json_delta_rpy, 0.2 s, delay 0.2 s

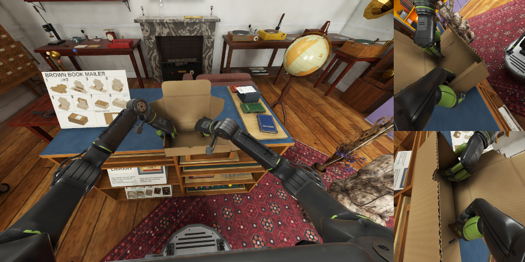R 562 -69 879, 43 -12 -89, 55 82 16, 0, tips 10 39 122, 17 50 125, 6 45 62, -10 43 56, -22 42 51. L 541 123 865, 4 11 -99, 0 99 11, 10, tips 18 -42 122, 21 -67 125, 4 -67 124, -13 -66 122, -27 -67 109. Base. Head -4 47. Camera 103 -5 1392, 68 -5 -73, -7 -100 0

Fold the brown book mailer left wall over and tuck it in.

{"right": {"thumb": {"thumb_x": -1.7, "thumb_y": 0.1, "thumb_z": 0.0}}, "left": {"position": {"x": -1.1, "y": -0.2, "z": -0.7}, "rotation": {"roll": -1.5, "pitch": -0.2, "yaw": 0.3}, "grip": 0.00}}
